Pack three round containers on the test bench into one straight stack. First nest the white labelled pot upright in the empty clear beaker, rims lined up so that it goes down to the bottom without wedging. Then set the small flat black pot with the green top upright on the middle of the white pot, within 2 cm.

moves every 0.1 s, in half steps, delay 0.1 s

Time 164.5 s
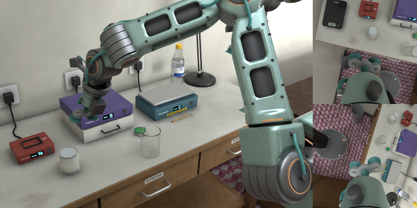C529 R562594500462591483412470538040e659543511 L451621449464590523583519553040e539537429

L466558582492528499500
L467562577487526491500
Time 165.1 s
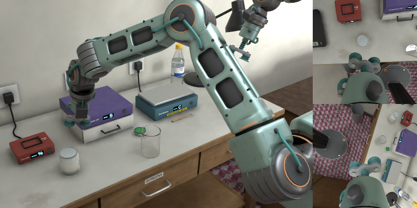C529 R562594500462591482413470538040e659543511 L440641472481597516596515525040e517551435

L483572536480516480500e424580503
L489578527480514480500e434588508
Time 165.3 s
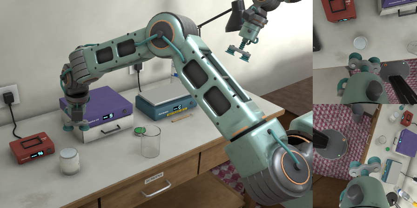C529 R562594500462591483412470538040e659543511 L438648476490599509598508518040e507559435

L494572517485510485500e451576511
L497558508493506493500
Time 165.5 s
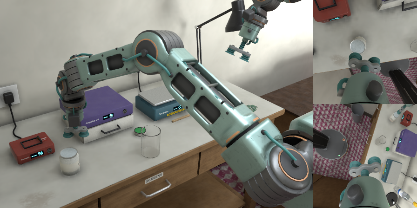C529 R562594500462591483412470538040e659543511 L437657479498600502599502513040e500569436

L500536502
L502514500500500500500
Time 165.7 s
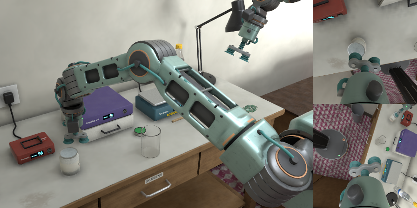C529 R562594500462591482412471538040e659543511 L437662480500600500599500512040e497575437

L502502498500500500500
hold
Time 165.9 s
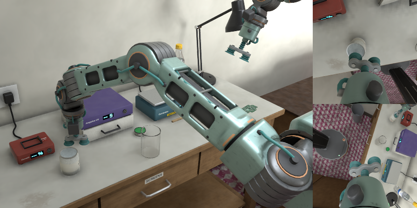C529 R562594500462591482412471538040e659543511 L437663480500600500599500512040e496576437

L500500500500500500460
L498510500
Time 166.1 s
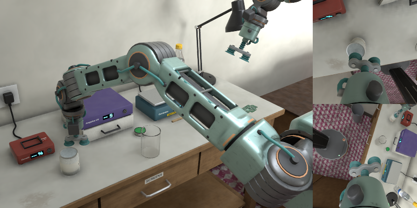C529 R562594500462591482412471538040e659543511 L437663479500600500599500512040e496576437

L494526499
L492536499
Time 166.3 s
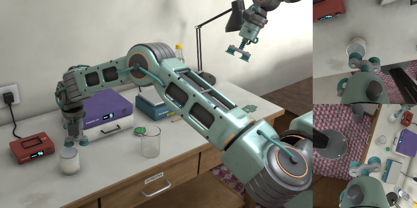C529 R562594500462591482412471538040e659543511 L437665479500600500599500512000e496577437

L494536499
L498532498
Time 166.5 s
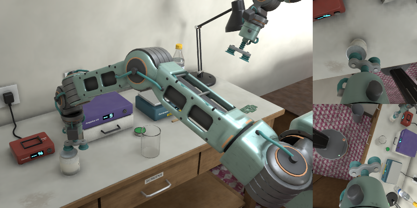C529 R562594500462591482412471538040e659543511 L436669479500600500599500512000e495579437

L500524500
L500514500
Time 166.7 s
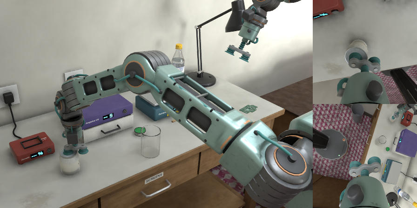C529 R562594500462591482412471538040e659543511 L435672479500600500599500512000e494582438

hold
L502504500
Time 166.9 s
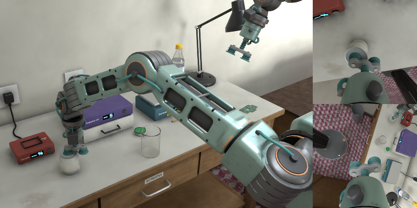C529 R563594500462591483413470538040e659543511 L435672479498600500599502512000e494582438

L500494500
L500476500
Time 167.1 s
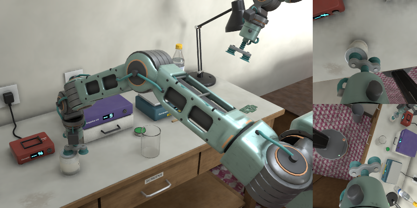C529 R562594500462591482412471538040e659543511 L435672479497600500599503512000e495582439

L502454500
L504442498
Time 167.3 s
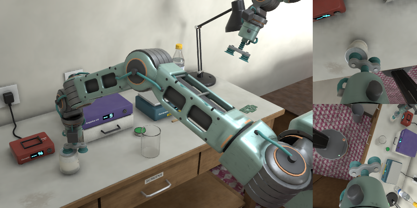C529 R562595501462591482412471538040e659543511 L435669479498600500599502512000e495580438

L502440498
L500452500
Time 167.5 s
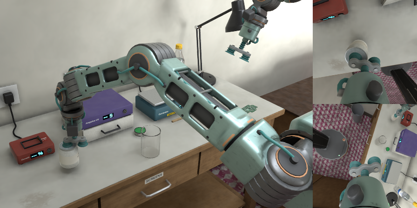C529 R562594500462591482412471538040e659543511 L436663479498600500599502512000e496577437

L500470500
L500486500
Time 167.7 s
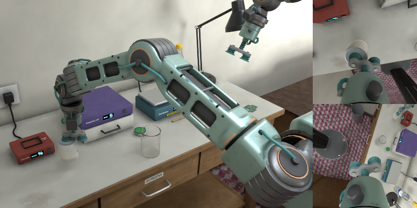C529 R562594500462591482412471538040e659543511 L436658479498600500599502512000e497574436

L502494500501500494500
L502498498501500492500
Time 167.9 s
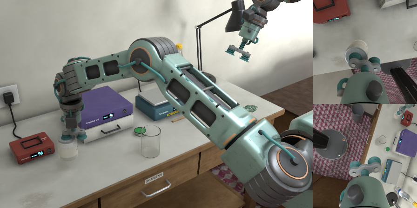C529 R562594500462591482412471538040e659543511 L435657479498600500599502512000e497573436

hold
hold
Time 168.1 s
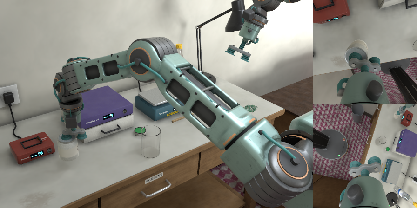C529 R562594500462591482412471538040e659543511 L436657479499600500599501512000e497573436

L500496500
L502480500501500494500
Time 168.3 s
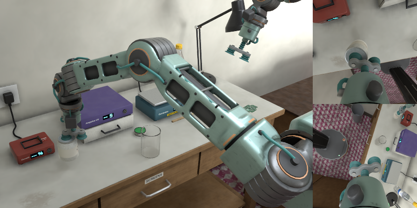C529 R562594500462591482412471538040e659543511 L435657479499600500599501512000e497573435

L504460502
L512438503499498494500
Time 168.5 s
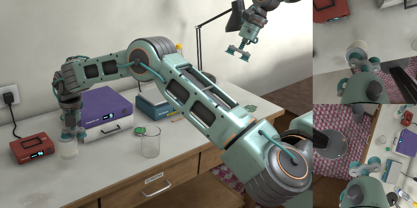C529 R562594500462591482412471538040e659543511 L435655479500600500599500512000e497572435

L525428508499496494500
L552434519500494496500
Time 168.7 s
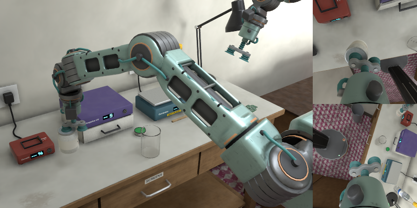C529 R562594500462591482412471538040e659543511 L437648480500600500599500513000e498569434

L579452531500494496500
L596472537500494496500
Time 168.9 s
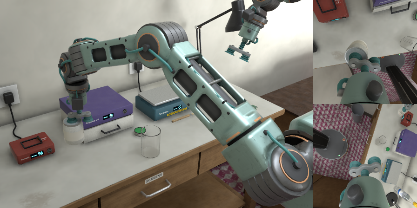C529 R562594500462591482412471538040e659543511 L443641482499600500599501515000e502563434

L600488539501492494500
L602498536501492494500e546464502
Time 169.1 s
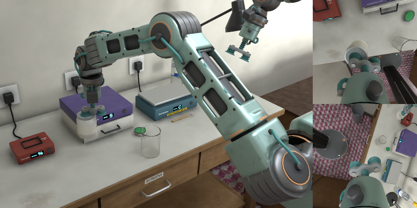C529 R562594500462591482412471538040e659543511 L454639487499600500598501517000e508558435

L600500537501492494500e538470498
L600498539502492496500e530476497
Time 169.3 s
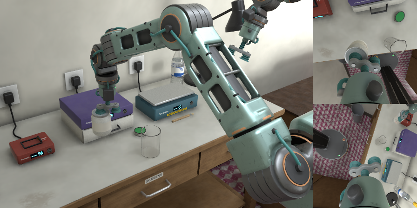C529 R562594500462591482412471538040e659543511 L465639491499600500598501520000e514554436

L600498539500492496500e524482496
L600500539499492494500e514490497
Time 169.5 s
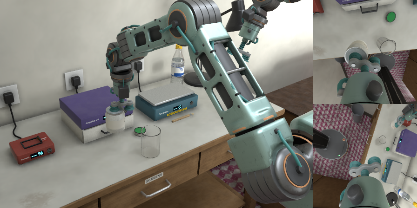C529 R562594500462591482412471538040e658543511 L475639495499600500597501523000e519551436

L600504539501494494500e510494499
L590510534502494496500e504502504
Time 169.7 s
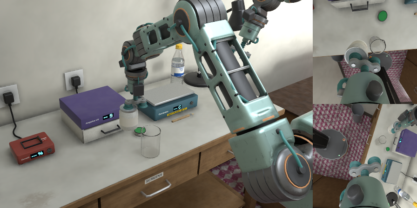C529 R562594500462591482412471538040e659543511 L486639500499600500597501526000e522550437

L579518529e497510508
L554526521501498494500e487518509
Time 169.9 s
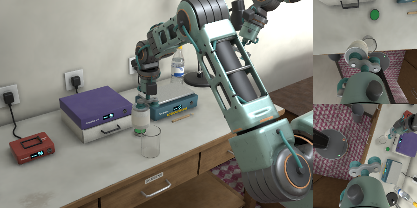C529 R562594500462591482412471538040e659543511 L495640503498600500596502528000e523550438

L531530513e483518510
L513520505e484512504
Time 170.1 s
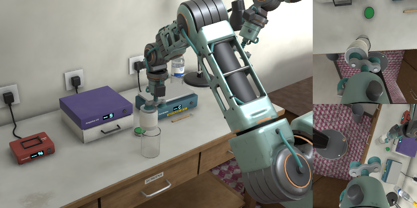C529 R562594500462591482412471538040e659543511 L500644505499600500596501528000e524551439

L502508500e488506499
Le490502497
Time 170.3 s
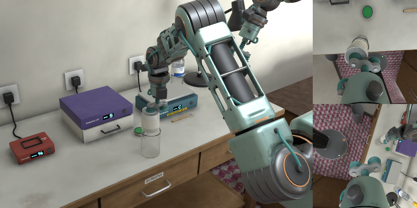C529 R562594500462591482412471538040e659543511 L501646506499600500596501528000e523552440

Le492500497
Le492502497
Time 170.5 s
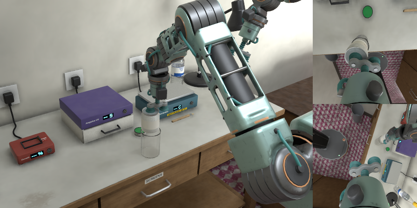C529 R562594500462591482412471538040e659543511 L501645506499600500596501528000e523553440

Le489502495
Le489502495
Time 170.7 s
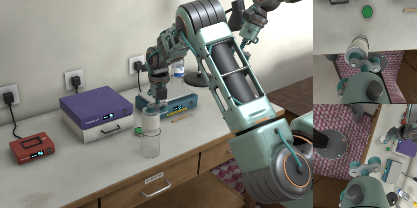C529 R562594500462591482412471538040e659543511 L501646506499600500596501528000e523553440

L500500500
L502504502
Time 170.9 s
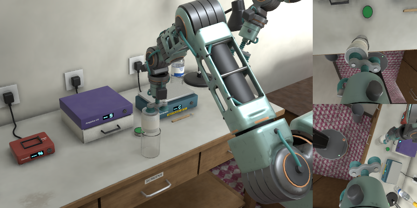C529 R562594500462591482412471538040e659543511 L501646506499600500596501528000e523553440

L502510504
L500514504e486512503
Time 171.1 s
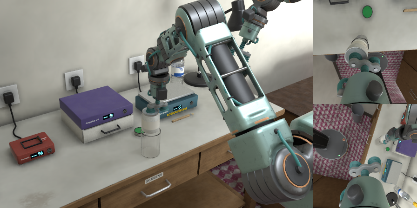C529 R562594500462591482412471538040e659543511 L502646506499600500596501528000e523553440

L500516502e482512502
L500520500e482512502
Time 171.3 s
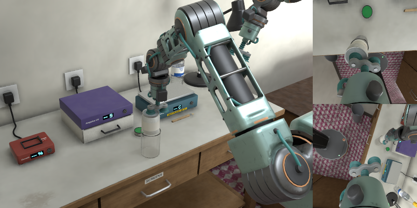C529 R562594500462591482412471538040e659543511 L501648507499600500596501528000e523554441

L500526498e482516504
L500534498e482518506
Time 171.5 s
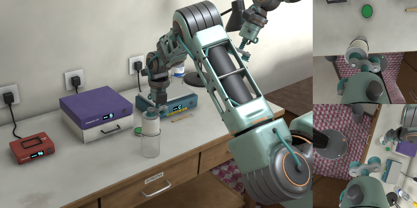C529 R562594500462591482412471538040e659543511 L501651507499600500596501528000e522555442

L502542500e481524510
L502546500e481526512
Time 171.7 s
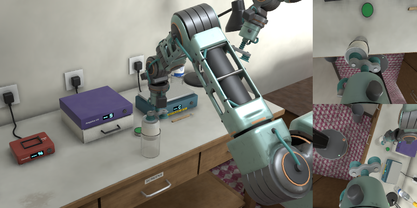C529 R562594500462591482412471538040e659543511 L501655506499600500596501528000e521557443

L500544500504500496500e481526510
L500536498e483522508
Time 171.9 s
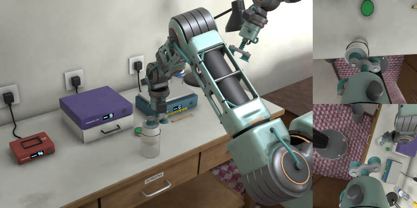C529 R562594500462591482412471538040e659543511 L502660506499600500596501528000e520560445

L500528498e485520507
L500516500e488512503
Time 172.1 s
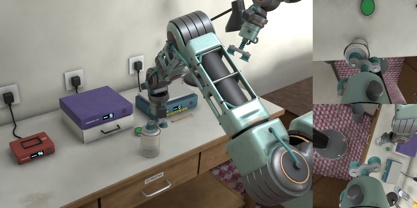C529 R562594500462591482412471538040e659543511 L501664506499600500596501528000e519562446

L500508500e490508501
Le490506499
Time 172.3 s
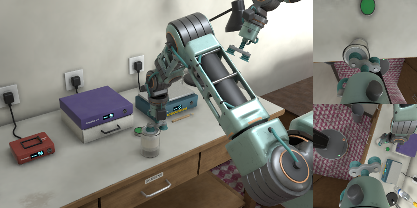C529 R562594500462591482412471538040e659543511 L501665507499600500596501528000e519563446

Le490504497
Le490504497
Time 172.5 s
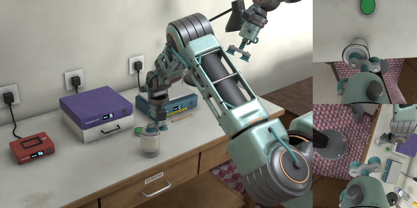C529 R562594500462591482412471538040e659543511 L501666506498600500596501528000e519563447

Le490504497
Le490504497
Le490504497
L500500500500500500530
hold
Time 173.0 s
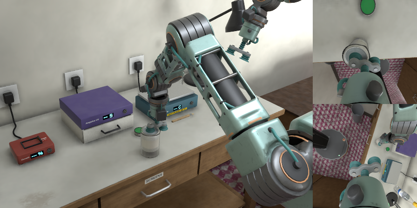C529 R562594500462591482412471538040e659543511 L501666506498600500596501528000e519563447

hold
hold
